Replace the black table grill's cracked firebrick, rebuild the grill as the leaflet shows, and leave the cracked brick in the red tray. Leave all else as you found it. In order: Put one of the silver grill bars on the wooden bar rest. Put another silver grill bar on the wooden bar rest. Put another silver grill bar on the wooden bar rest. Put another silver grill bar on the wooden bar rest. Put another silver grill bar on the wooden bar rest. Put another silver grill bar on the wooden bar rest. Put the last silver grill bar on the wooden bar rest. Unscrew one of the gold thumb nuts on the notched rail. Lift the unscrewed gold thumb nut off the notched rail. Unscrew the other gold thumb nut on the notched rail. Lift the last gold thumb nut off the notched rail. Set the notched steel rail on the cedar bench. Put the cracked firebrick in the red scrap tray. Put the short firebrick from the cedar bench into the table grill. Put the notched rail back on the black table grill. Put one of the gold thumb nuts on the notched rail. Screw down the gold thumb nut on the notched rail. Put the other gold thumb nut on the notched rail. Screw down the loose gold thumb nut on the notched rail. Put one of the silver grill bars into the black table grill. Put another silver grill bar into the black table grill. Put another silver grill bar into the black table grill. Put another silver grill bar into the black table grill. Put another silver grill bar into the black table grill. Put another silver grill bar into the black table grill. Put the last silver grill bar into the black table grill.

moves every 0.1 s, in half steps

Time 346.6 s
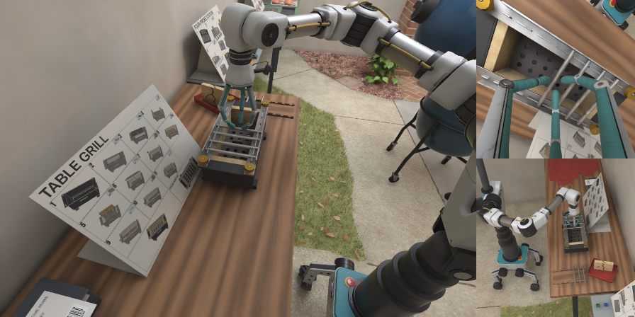C545 R504613406501600499480499402025t500481700i516510700m484509699e589548440

R529460585500528500500
R539480618500548500500e557498542
R544492639503566499500e563502544
R546496646503578499500e564506542
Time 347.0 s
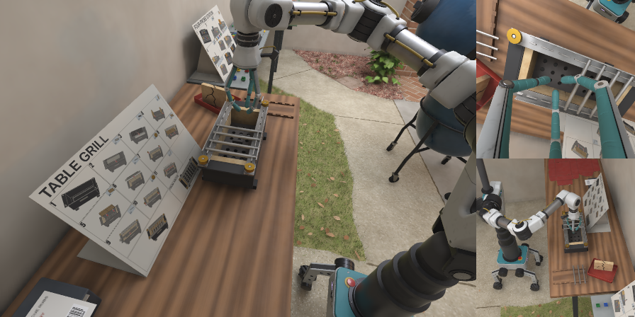C545 R508608421501600499462499407025t500481700i516510700m484509699e597547447

R548496646502582501500e564510540
R550498647502584501500e560506534
R550506647502586501500
R545520643501586498500
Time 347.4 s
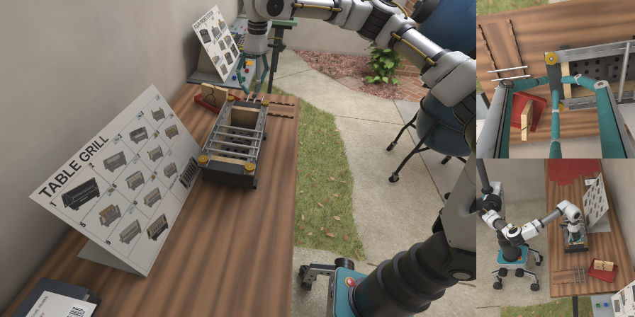C545 R517609450500600499420500440025t500481700i516510700m484509699e608548453

R542546632503584499500
R540572620503584499500
R537594611503584499500e526540518
R536602602502580501500e520540516
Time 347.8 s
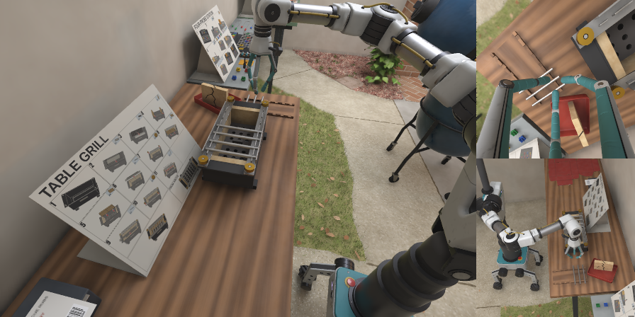C545 R523619472501600499401501487025t500481700i516510700m484509699e614554457

R531602592502566501500
R528594578502548501500
R519578554502528501500
R514556533
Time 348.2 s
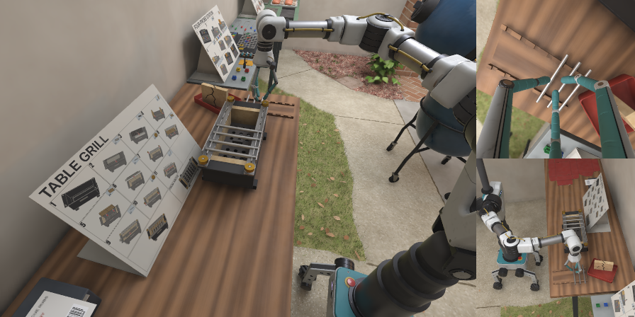C545 R528636486501600499402501519025t500481700i516510700m484509699e616560458

R508532513
hold
hold
hold
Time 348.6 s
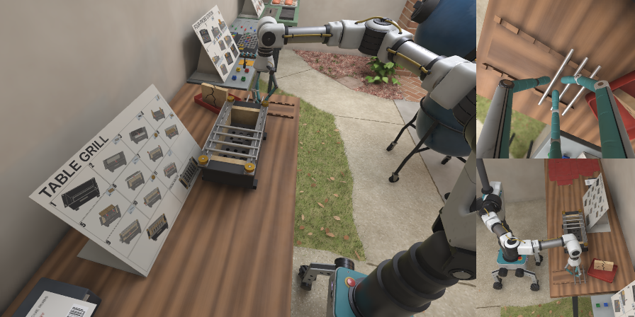C545 R529641488500600499402501521025t500481700i516510700m484509699e616562459

hold
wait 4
R499508496
R499518496
R499526496
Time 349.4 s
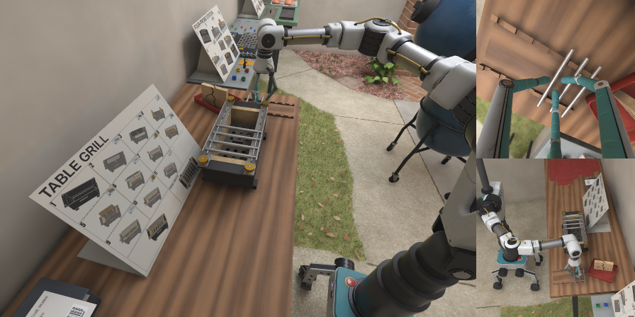C545 R528642488500600499402500520025t500481700i516510700m484509699e616563459

R501526496
R503518497
hold
hold
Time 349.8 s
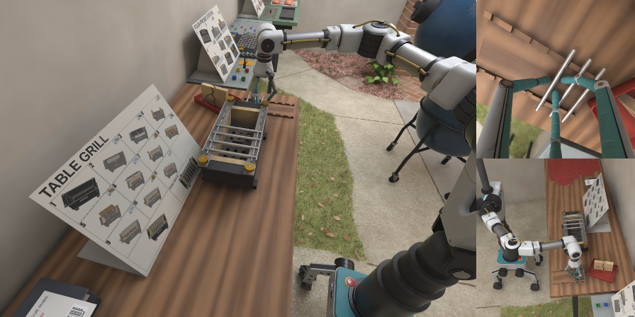C545 R528646488500600499402500520025t500481700i516510700m484509699e616564459

hold
Rt500503500i497498500m502499500
Rt500505500i495497500m504498500
Rt500505500i495497500
Rt500505500i495497500m504498500
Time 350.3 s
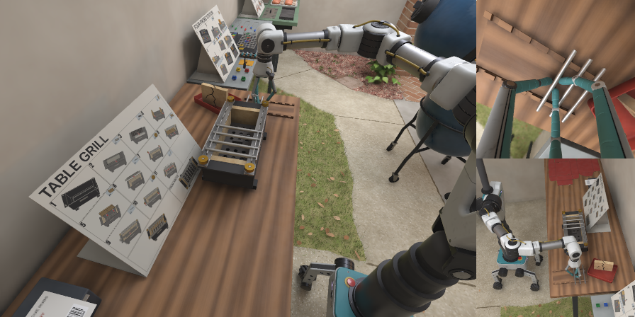C545 R528646488500600499402500520015t500486700i512507700m487508699e616564459

Rt500505500i495497500m504498500
Rt500500499i495496499m504497500
Rt500500499i494496499m504497500
Ri495495499m505497500
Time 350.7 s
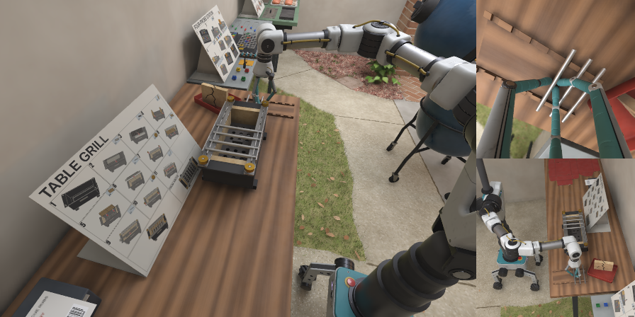C545 R528646488500600499402500520010t500485700i507505700m491506700e616564459

Rt500501500i500499500m505497500
Rm505496500
Rt500503499i497497498m503497498
Rt500507497i491493496m507495496
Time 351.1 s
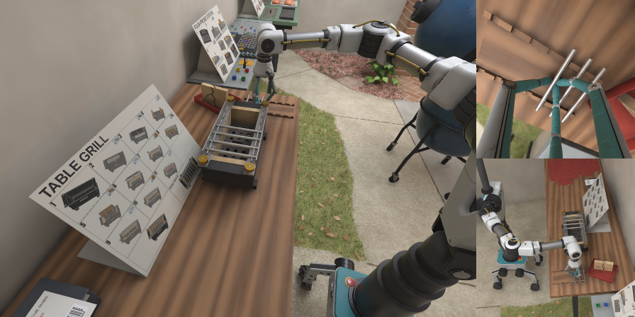C545 R528646488500600499402500520007t500485700i506505700m494504700e616564459

Rt500507498
hold
hold
R501478498
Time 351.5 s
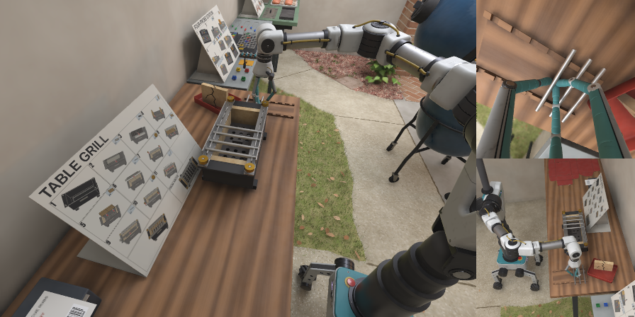C545 R528646488500600499402500520005t500486700i505504699m495504699e616564459

R501458496e495480496
R499430491502498501500
R496408482502494501500
R489386458503474499500
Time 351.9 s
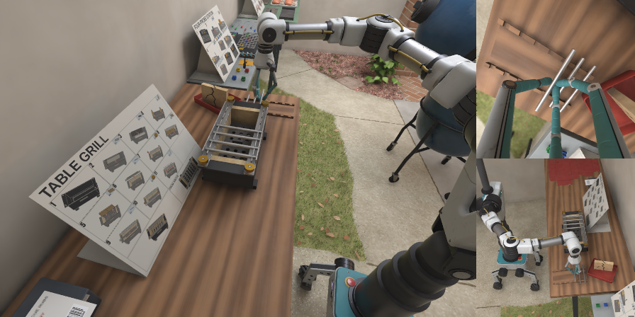C545 R528635487500600500402500518005t500485700i505504699m495504699e617560458

R480372436503450499500
R474366412503426499500
R469374396504414499500e479452482
R464402375504406501500e474460482
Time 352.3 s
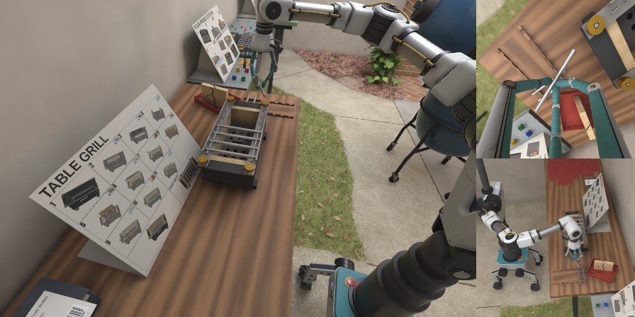C545 R523614473499600502403500476005t500485700i505504699m495504699e615552457

R457436357506404502500e471468481
R453468345504402501500e462486480
R451486340503402503500e459490479
R451492338503404503500e451496476
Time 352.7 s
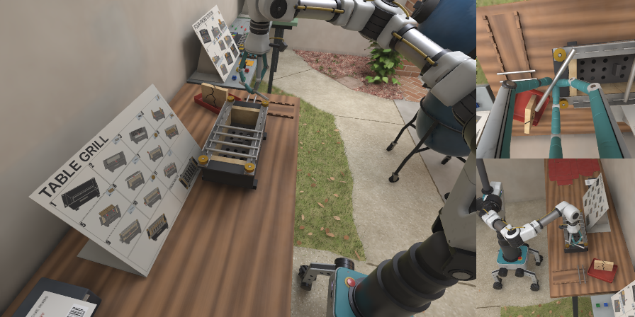C545 R515608447496600504431500427005t500485700i505504699m495504699e609548453

R453496339502406505500e450494474
R454498343501416504500
R457502357499430504500
R469514391499454502500
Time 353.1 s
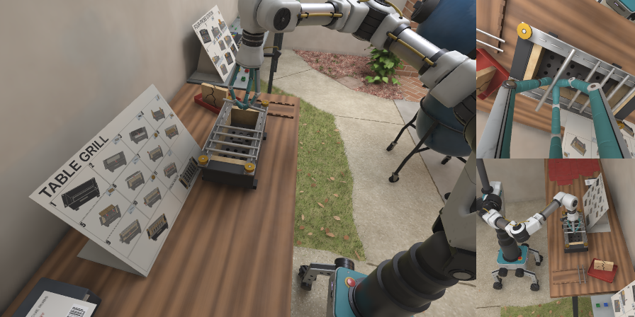C545 R506608422493600502473500404005t500485700i505504699m495504699e600547448

R481526429499474502500
R490522462
R498512482
hold
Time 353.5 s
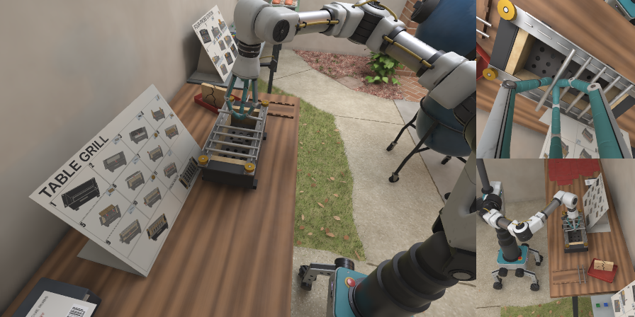C545 R504612415492600501480500402005t500485700i505504699m495504699e596549446

R501498496
hold
hold
hold
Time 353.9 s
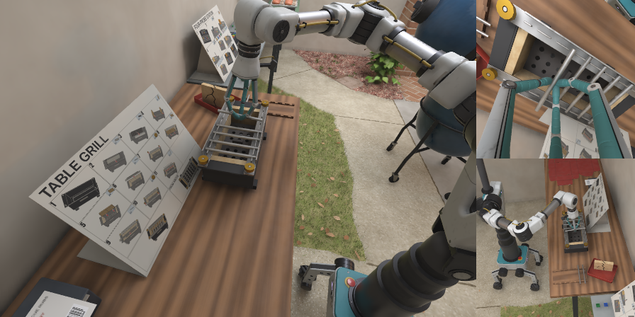C545 R504612415492600501480499402005t500485700i505504699m495504699e596549446

R503506497
R506514496
R510518497
R512514496
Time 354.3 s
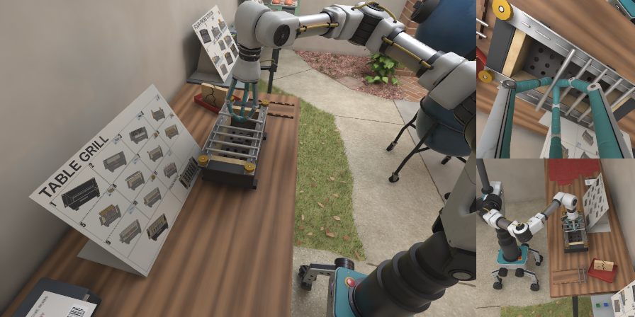C545 R505615415492600501480500402005t500485700i505504699m495504699e597550447

R508512496501500498500
R503512497500500494500e491502495
R499514496497500490500e484500490
R499510497498500489500
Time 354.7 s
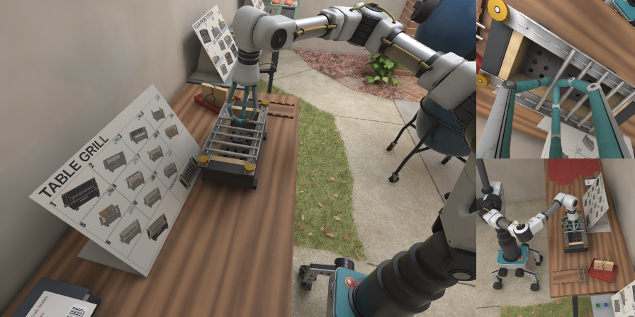C545 R506618415495600500480499402005t500485700i505504699m495504699e596550446

R499508497497500490500
R499502497498500493500
R501500498499500496500
R501498498
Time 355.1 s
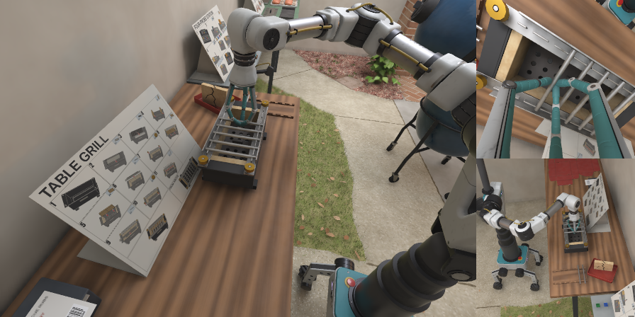C545 R505619415499600499480499402005t500485700i505504699m495504699e593550445

hold
hold
Rt500505498i495496498m505497498
Rt500502499i498499499m502499499
Rt500499500i501500500m499500500
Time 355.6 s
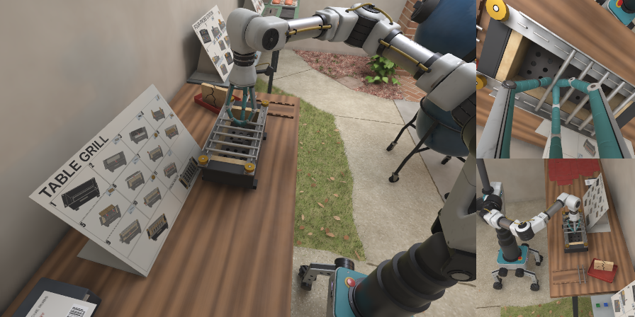C545 R505619415500600499480499402006t500485700i505504699m495504699e593550444

Rt500499500i501500500m499501500
Rt500498500i502501500m498501500
Rt500498500i502501500m498501500
Rt500495500i507503500m494503500
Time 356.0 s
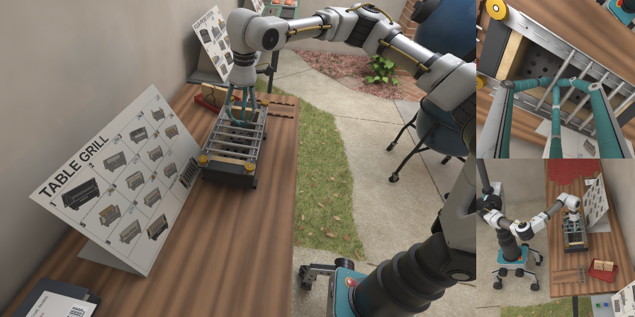C545 R505619415500600499480499402011t500482700i507506699m493505699e593550444

Ri509504500m491504500
R501490496t500499500
R501472496t500502500i504502500
R503454503
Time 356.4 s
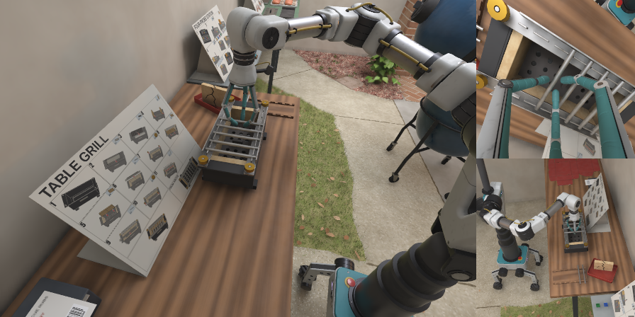C545 R505618415500600499480499402025t500480700i516509699m484509699e593550444

R506442519502502501500
R511444546502512501500
R520460588500534500500e529490519
R526478624501558498500e542496526
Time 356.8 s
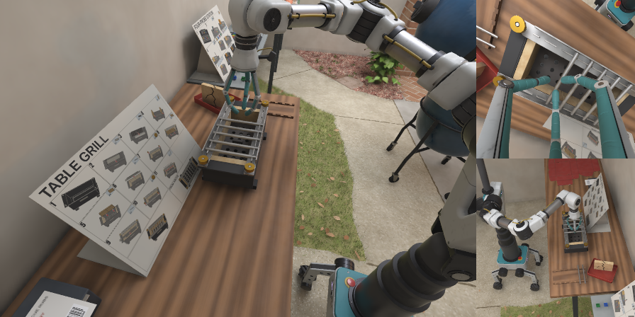C545 R507609422500600500473500404025t500481700i516510700m484510700e596547445

R531490647501578498500e543502528
R532498654501590498500e539510527
R532502654500596500500e538510524
R533516652502596501500e529514521
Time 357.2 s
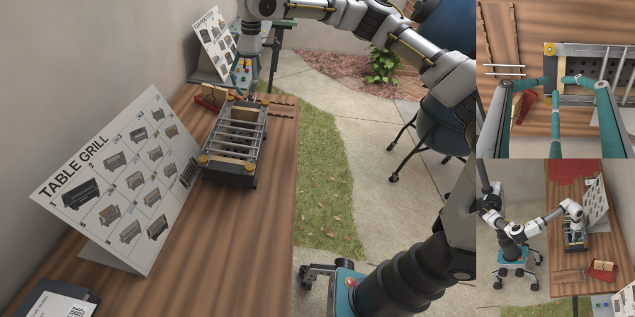C545 R512608448500600499431500428025t500481700i516510700m484509700e603547450

R532540643503596499500e524526517
R530568632503596499500e512534515
R527592620503598499500e506542513
R524602611502594501500
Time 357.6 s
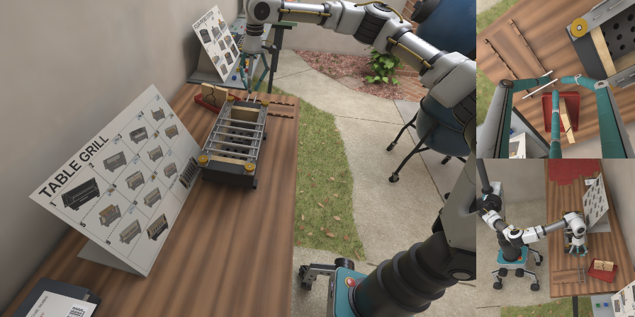C545 R516618471501600499403501477025t500481700i516510700m484509700e607552453

R524604600502582501500
R522596586502562501500
R516582563502538501500
R510562538
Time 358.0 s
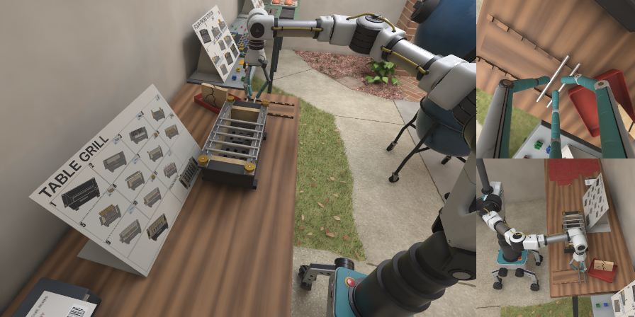C545 R520636487501600499402501517025t500481700i516510700m484509700e606560454

R505536517502506501500
hold
hold
hold
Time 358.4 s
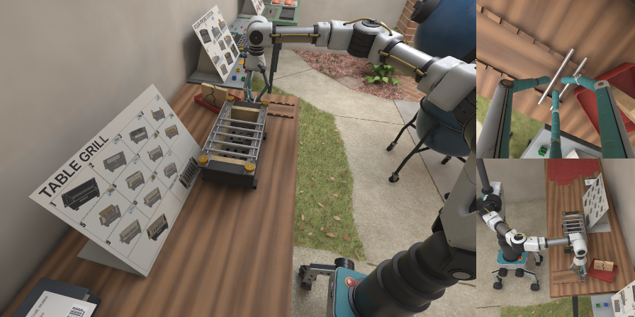C545 R520641490501600499402501520025t500481700i516510699m484509700e606562454

R501510496
R501522496
R501528496
R501526496e489512496
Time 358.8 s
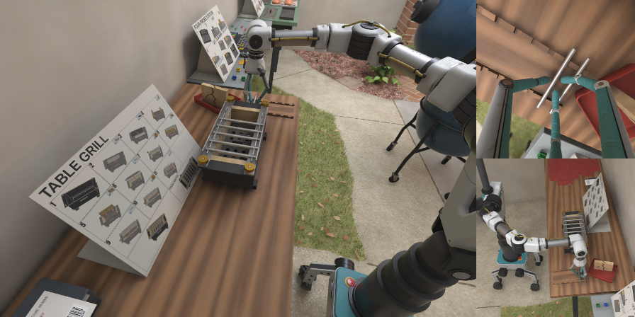C545 R520644490501600499402501520025t500481700i516510700m484509700e605564454

R501516496e491506495
hold
hold
hold
Rt500503500i498498500m502498500
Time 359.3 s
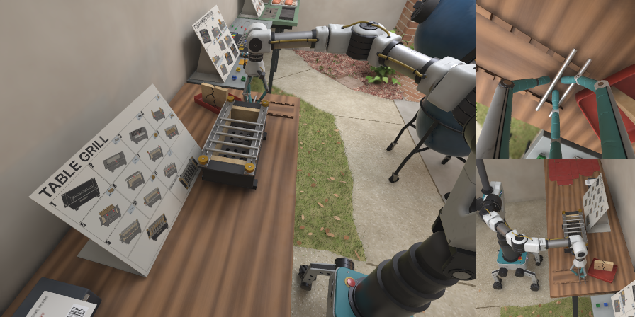C545 R520646490500600499402501520025t500481700i516510700m484509700e605564454

Rt500506500i496497500m504497500
Ri496497500m504498500
Rt500506500i496498500m505498500
Rt500501500i496498500m505498500
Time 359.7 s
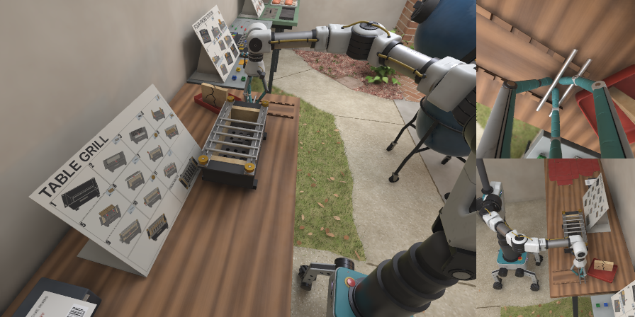C545 R520646490500600499402501520016t500486700i512507700m488507700e605564454

Ri495497500m504497500
Ri495497500m505497500
Ri495497500m500499500
Ri495496499
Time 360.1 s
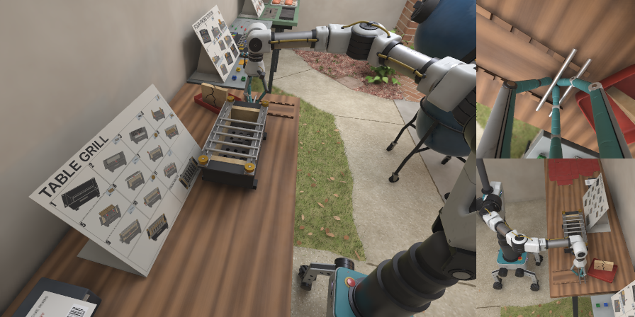C545 R520646490500600499402501520009t500485700i507505700m492505700e605564454

Rt500503499i498498499m502498499
Rt500507498i494495497m508495497
Rt500508497i493495496m509494496
Rm507495497
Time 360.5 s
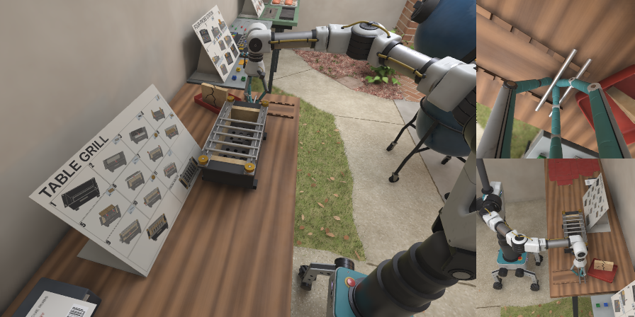C545 R520646490500600499402501520005t500486700i505504699m495504699e605564454

hold
hold
R503478497
R501458496
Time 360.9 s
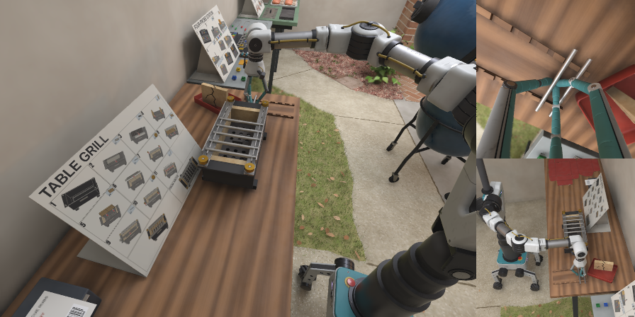C545 R520646490500600499402501520005t500486699i505504699m495504699e605564454

R501432492
R498412482502494501500
R494392462502472501500
R490378439503448499500e499450491
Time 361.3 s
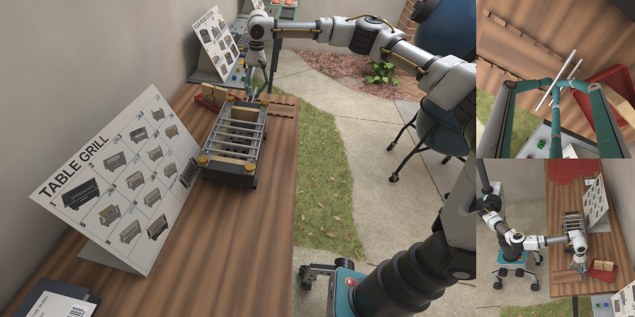C545 R519633488500600500401500515005t500486699i505504699m495504699e607559454

R487374423504426499500e499450491
R485378410504414499500e498452489
R482400396504408501500e497460490
R479426380504406501500e497468490
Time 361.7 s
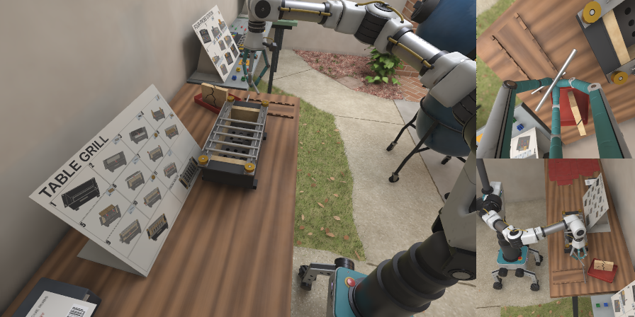C545 R516613474499600502405500469005t500486699i505504699m495504699e608550453

R476456366504404501500
R474478359503404503500
R475490355503404503500
R475496355502408505500e478500490
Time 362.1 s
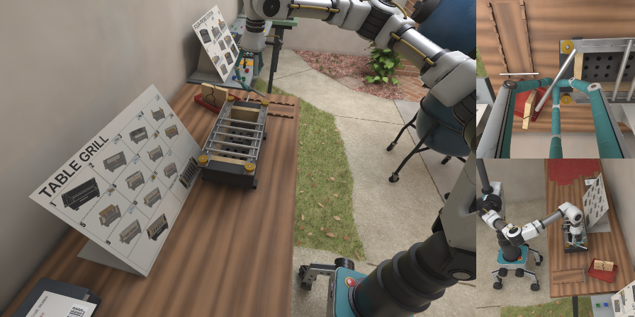C545 R512608451496600504436500423005t500486699i505504699m495504699e607548452

R474498357501416504500e473500486
R477502367499428504500e472496484
R483514398499452502500e475504487
R490526433499474502500
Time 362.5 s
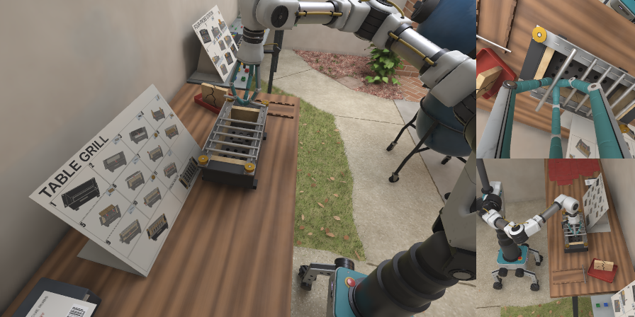C545 R507609429492600502475500403005t500486699i505504699m495504699e602547449

R496524464
R497514484
hold
hold
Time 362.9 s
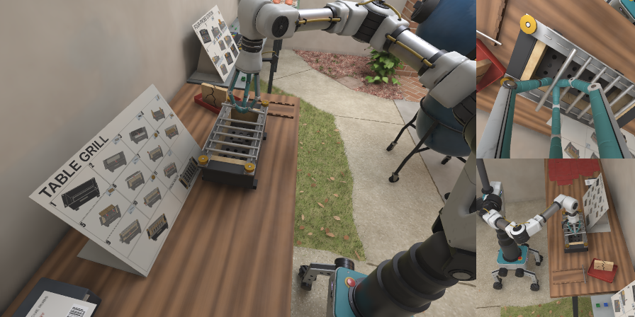C545 R506613425492600501479500402005t500486699i505504699m495504699e601548449

hold
R503506497500498500500
R503514497
R508518496
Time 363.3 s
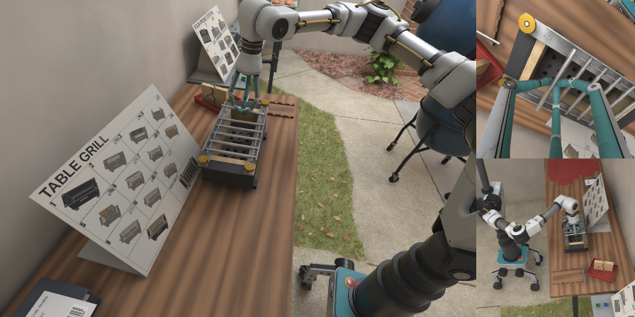C545 R506614425492600501480500402005t500486699i505504699m495504699e601549449

R510514497
R508512496499500497500
R503512497498500493500
R499514496500500489500
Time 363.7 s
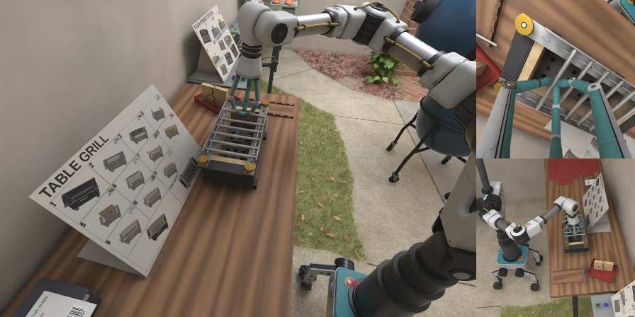C545 R507617425493600501480499402005t500486699i504504699m495504699e601550450

R499512497500500489500
R499508497499498491500
R501504498498500493500
hold
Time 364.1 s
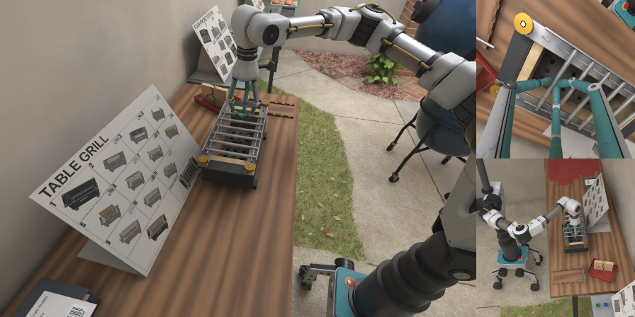C545 R507619425499600500481500402005t500487699i504504699m495504699e598551448

hold
R501498496
hold
hold
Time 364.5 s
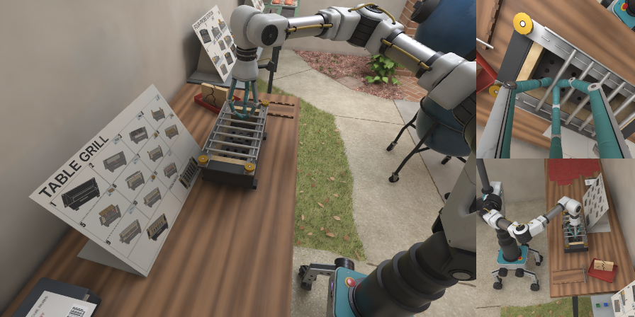C545 R507619425500600499480499402005t500487699i505504699m495504699e597551447

hold
Ri495495498
R501494496t500504499i499498499m502498499
Rt500498500i506502500m494502500
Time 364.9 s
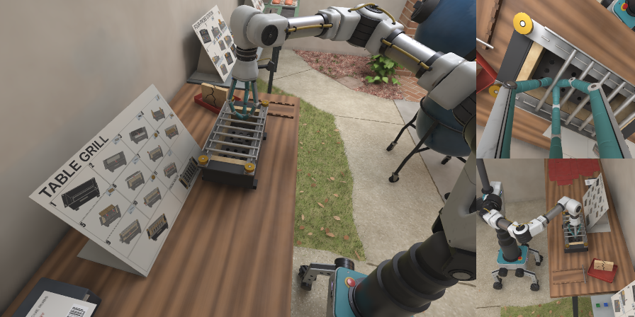C545 R507619425500600499480499402006t500486700i505505699m495505699e597551447

Rt500495500i511505500m489505500
Rt500495500i511505501m489505501
hold
Ri502501500
hold
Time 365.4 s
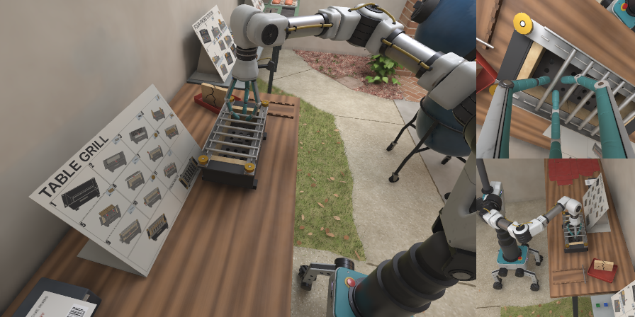C545 R507619425500600499480499402026t500481700i516510699m483510700e597551447

hold
R501478498
R502458501
R502440518500502500500
R505438544500510500500e509476499
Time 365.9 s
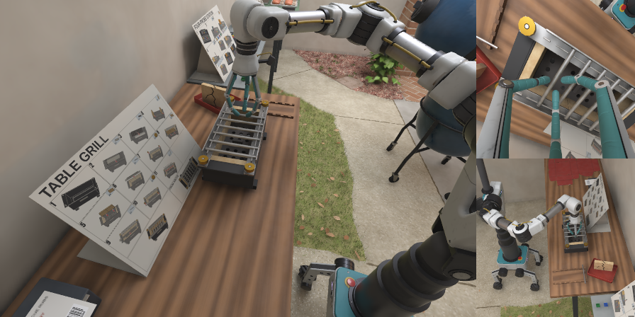C545 R507614425500600500480499402026t500481700i516510699m483510700e597549447

R507454587501538498500e516482503
R510474627501568498500e518492509
R511488653501594498500e514502509
R514504664503606499500e510512508
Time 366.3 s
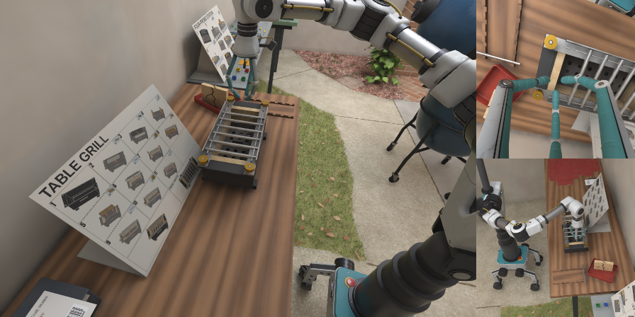C545 R508608444500600499450499413026t500481700i516510699m483510700e600547448

R515528660503612499500e500522506
R513554653502614501500e492530504
R512580640502614501500
R511596629502612501500
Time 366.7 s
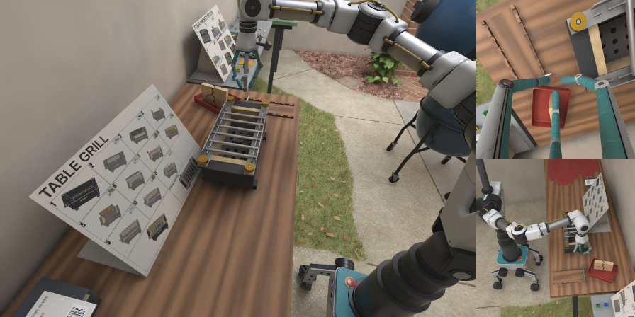C545 R510616471501600498407500463026t500481700i516510699m483510700e600551449

R512606615503602499500
R509606601504588499500
R509592571504558499500
R506574538504532501500
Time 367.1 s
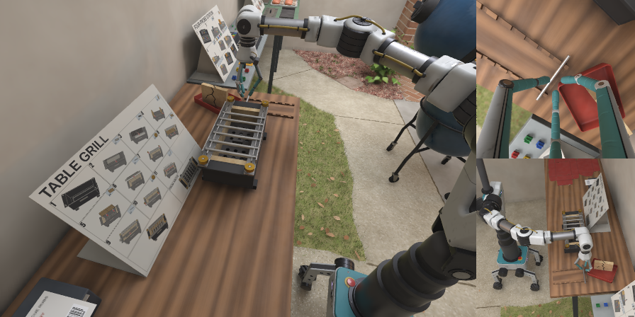C545 R511634489501600499401501515026t500481700i516510699m483510700e593560447

R505546515
R504522501
hold
hold
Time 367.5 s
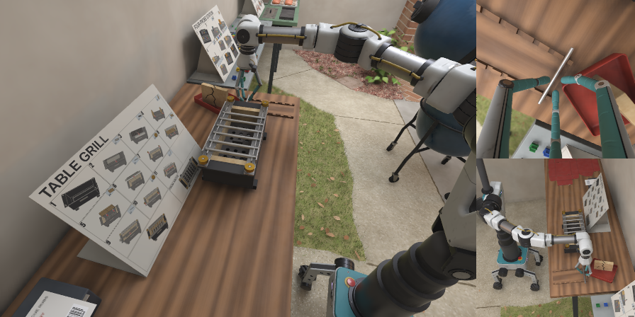C545 R512641492500600499402500521026t500481700i516510699m483510700e593564447

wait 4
R504496495
hold
hold
R506496496
hold
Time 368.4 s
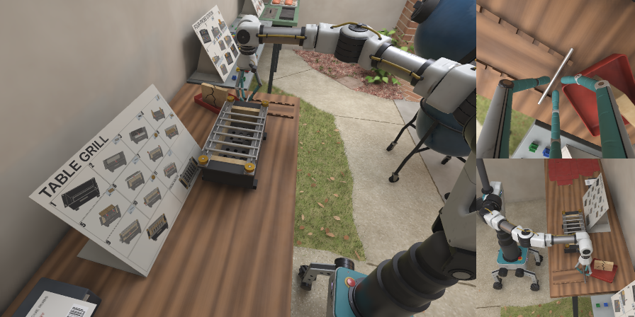C545 R512641492500600500402500521026t500481700i516510699m483510700e594564447

hold
hold
R502510494e486504491
R502520494
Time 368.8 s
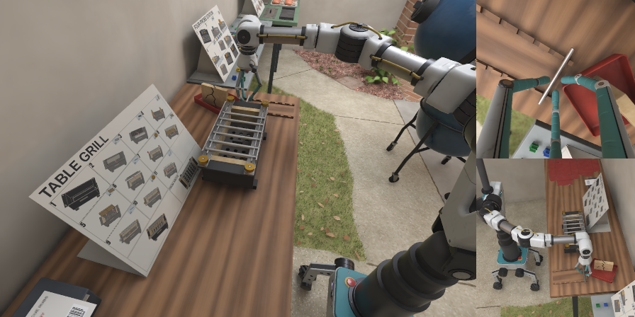C545 R512641492500600500402500521026t500481700i516510699m483510700e594564447

R502528494
R504526495
R504518495
hold
